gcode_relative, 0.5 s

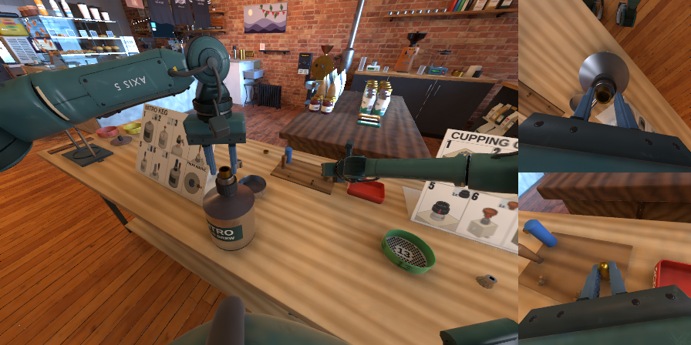R 631 -368 56, 76 -14 -63, -17 -99 1, 17. L 446 25 241, 0 -1 -100, 7 100 -1, 36. Base. Head -8 37. Camera 115 -12 473, 79 -11 -60, -14 -99 0

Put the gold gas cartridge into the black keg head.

T1 G91 G1 X0.0 Y0.0 Z0.0 A0.0 B0.0 C0.0 S9.4
T2 G91 G1 X-0.1 Y0.1 Z1.0 A0.3 B0.4 C56.5 S35.8
